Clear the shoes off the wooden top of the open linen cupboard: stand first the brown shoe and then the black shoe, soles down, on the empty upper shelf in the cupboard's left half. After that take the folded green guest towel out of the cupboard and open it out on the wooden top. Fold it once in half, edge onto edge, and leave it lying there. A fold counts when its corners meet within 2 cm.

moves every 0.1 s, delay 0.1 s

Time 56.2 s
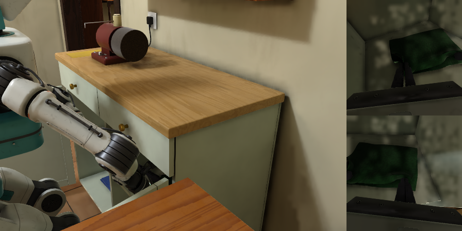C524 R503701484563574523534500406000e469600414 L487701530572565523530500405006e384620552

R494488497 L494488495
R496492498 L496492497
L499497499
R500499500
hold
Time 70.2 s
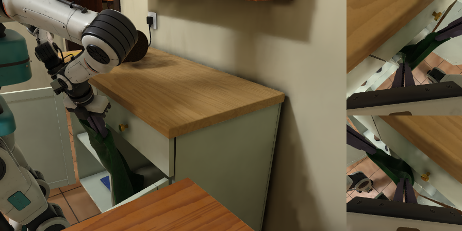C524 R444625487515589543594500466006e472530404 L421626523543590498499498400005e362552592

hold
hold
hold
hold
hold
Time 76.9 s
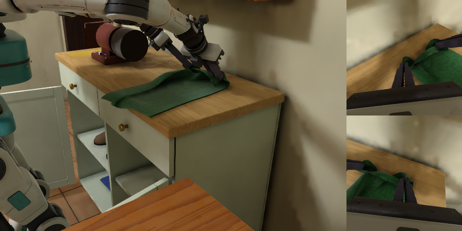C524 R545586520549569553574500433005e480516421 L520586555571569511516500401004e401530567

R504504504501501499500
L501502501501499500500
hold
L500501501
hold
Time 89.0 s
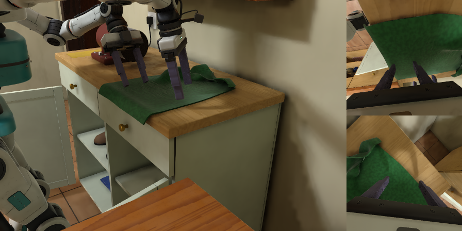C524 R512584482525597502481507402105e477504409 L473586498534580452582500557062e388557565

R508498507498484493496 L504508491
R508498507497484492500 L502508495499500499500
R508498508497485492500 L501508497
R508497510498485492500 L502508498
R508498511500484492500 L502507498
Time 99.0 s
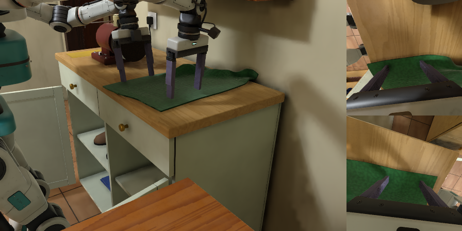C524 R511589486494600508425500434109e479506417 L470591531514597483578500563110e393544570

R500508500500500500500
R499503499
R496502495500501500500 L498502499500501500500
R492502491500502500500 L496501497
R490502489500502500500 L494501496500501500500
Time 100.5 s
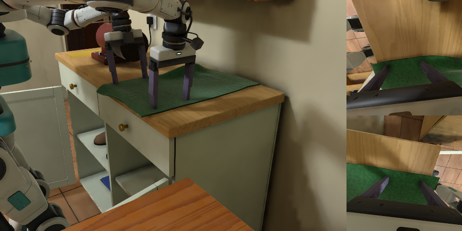C524 R499592474495600508418500442109e473507401 L464592527514597482582499558110e390546572

Re499496499
hold
hold
hold
hold
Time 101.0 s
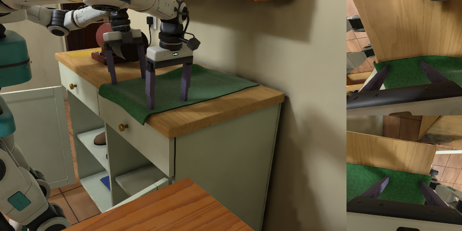C524 R498592473495600508418500443108e473505400 L463592526513597482582500557110e390547572

hold
hold
hold
hold
hold
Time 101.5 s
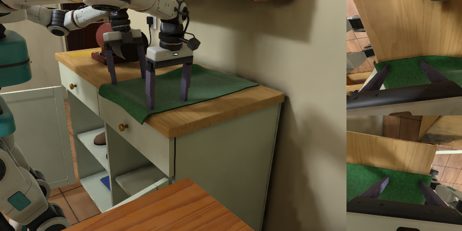C524 R498592473495600508418500443108e473505400 L463592526513597482582500557110e390547572

hold
hold
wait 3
R501494500 L501494500
R503487501500500500490 L503487501500500500490
R513487507501500500492 L511487506501500500500
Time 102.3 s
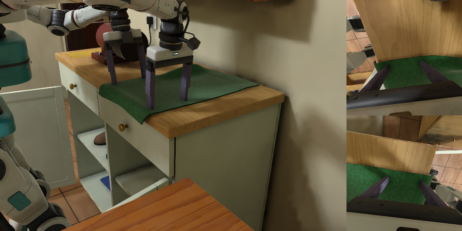C524 R499590473494600508418500443109e473505400 L463590527513597482582500557110e391546572

R522492513501500501483 L519492512501500501482
R527497517 L525496516
R529499518501500500484 L527498517501500500490
R529499518501500500500 L527499518
R529499517501500500491 L527499518501500500492
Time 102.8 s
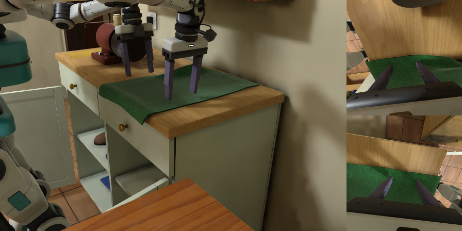C524 R511587481493599510418500443082e478505413 L475587534512598483582500557082e398537568

R528500517e507500530 L526499517501500500500
R526499516501500500496 L524499515501500500496
R521499512 L519499512
R514500508 L512499508
R507500504 L506500504
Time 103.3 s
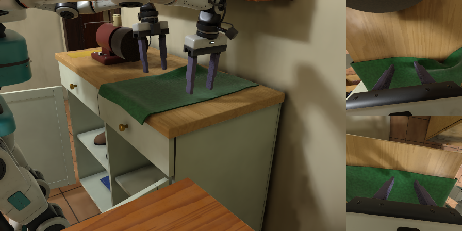C524 R525586489492599511418499443070e480507428 L487586542510598484582501557070e405527558

R502500501 L502500501501500499500
hold
hold
hold
hold
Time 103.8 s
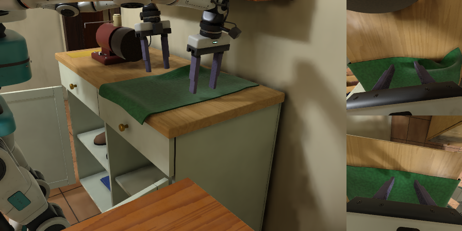C524 R526586490492599511418500443070e480507428 L488586543511598484582500557070e406527558

R501506500 L501506499500502500500
R501512500 L501512498500505500500
R501514499 L501514497500506500500
R501512499 L501512497500505500500
R501507500 L500507498
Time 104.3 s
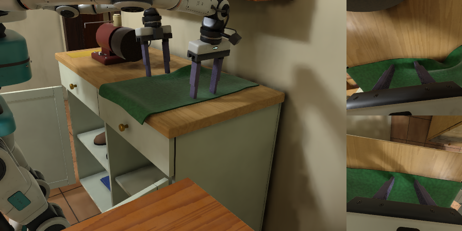C524 R526592489492599511418500443070e481510429 L488591542510598483586500550070e406527555

hold
R500502500
hold
L500500500
L500497500500502500500
L500494500500504500500
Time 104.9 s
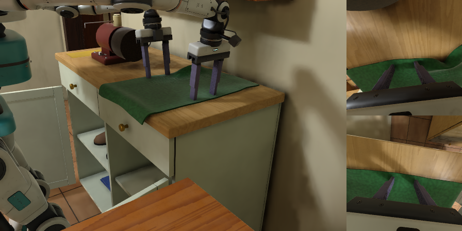C524 R526592489493599511418500443070e481510429 L488591542510598484587500550070e406527555

L501497499499507499500
L501501498499508499500
L501505499499505500500
L501506500
hold
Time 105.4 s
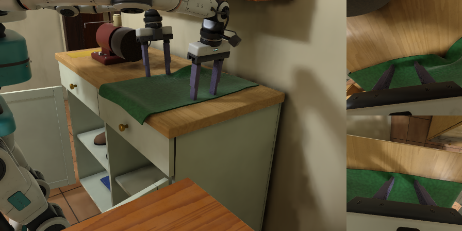C524 R526592489493599511418500443070e481510429 L488591541509598481592500540070e407526553

hold
R500502500500500500490 L500502500500500500490
hold
hold
hold
hold
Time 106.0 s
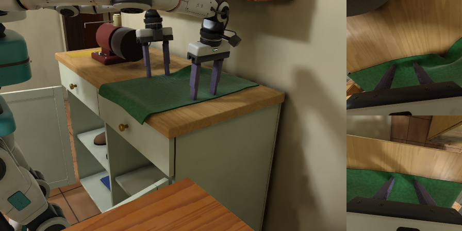C524 R526592489493599511418500443064e481510429 L488592541509598481592500540060e407526553

hold
R500502500500500500492 L501502501500500500492
hold
R500502500500501501490 L500502501501500500490
L500502501501500500490
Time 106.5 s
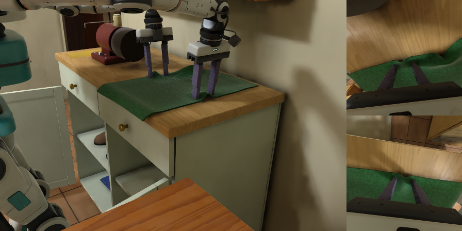C524 R526592489493599511418500443043e481510429 L488592541509598481592500540043e407526553

R500502500500500500492 L500502501500499500492
hold
R500502500500500500490 L500502501500500500490
R500502500500500500490 L500502501500500500490
R500502500500500500492 L500502501500500500492
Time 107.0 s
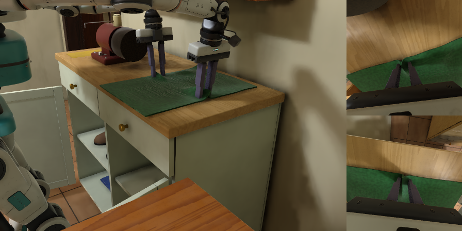C524 R526592489493599511418500443025e481510429 L488591541509598481592499540025e407526553

hold
R501502499500500500491 L500503500500500501491
hold
hold
hold
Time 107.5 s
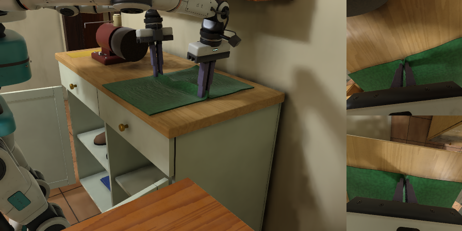C524 R526592489493599511418501443007e481510429 L488592541508598481592500540008e408525553

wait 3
L501502501500499500500
hold
hold
R496491496501500499500 L496493498501499499500
R491480492503500498500 L492481495501497498500
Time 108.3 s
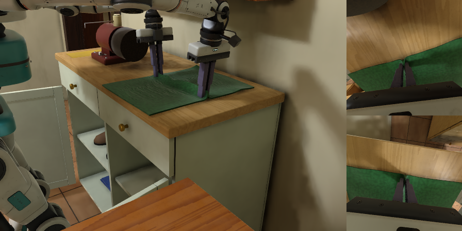C524 R526590489493599512418501443007e480509426 L488590541509598482591499541007e406527555

R487469490505499498500e494483467 L487471492501496497495e487508530
R483463489505499499500 L484464490501496497500
R481462487505499499500 L481462489501495496500
R480463486505499498500 L481462487501495495500
R479463486505500498500 L479464486501496495500
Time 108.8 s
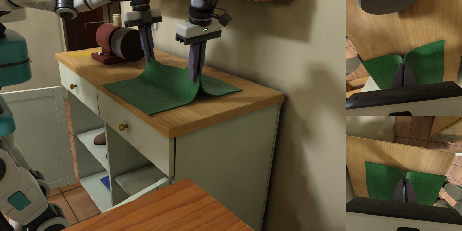C524 R517571482497598522419511443007e475502406 L479571535519597486587490549005e400530569

R477464485505500499500 L479464485500497495500
R476466484505499500500 L478465484499497495500
R476467483505499500495e483497472 L476466484498497495500e493485517
R475467483504499500500 L475467483497498495500e491476522
R473468483504499501500 L474467482496500495500e491481518
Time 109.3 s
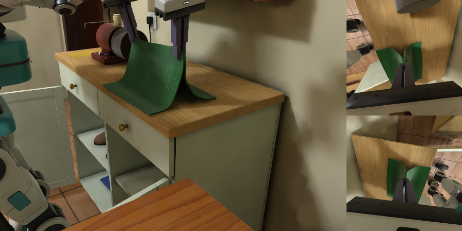C524 R503552473500595531420518443006e466500389 L466552526530594486582482554005e395524578

R473469482504500502500 L473469481495500495500e491481516
R472471481504500502500 L472470480495500496500e493483512
R469473480503499503500 L470473479495501497500e495482508
R468476479503499503500 L468476477496501498500e495480508
R467481478502499503500 L466481477497501500500e498483504
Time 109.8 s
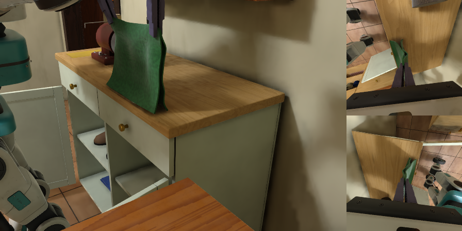C524 R487536462496593537419519444005e456504377 L450536515537590478581480555005e391515585

R467485477502499503500 L467485477498501501500e502487499
R471488481502499502500 L472488480498501501500e501486499
R477491485501499502500 L478491484e499481500
R487495492 L487495492e499487500
Le499496501
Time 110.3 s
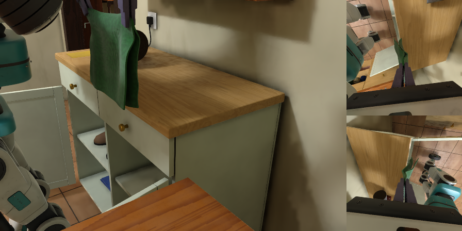C524 R473530453493592539419518444005e449510371 L436531505537590475582482554005e391506584

R501500500
hold
hold
R500500500501500500500
hold
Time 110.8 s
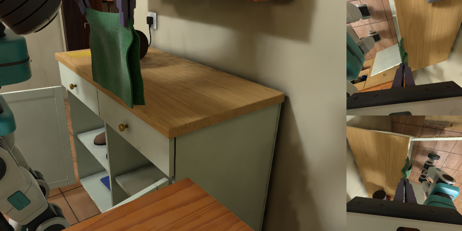C524 R473531453492592540420518443005e449510370 L436531505536590475582482554005e391506585

hold
hold
hold
hold
hold
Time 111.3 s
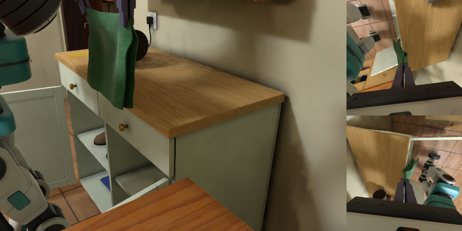C524 R473531453492591540420518443005e449510370 L437531505536590475582482554005e391506585

hold
hold
hold
hold
hold
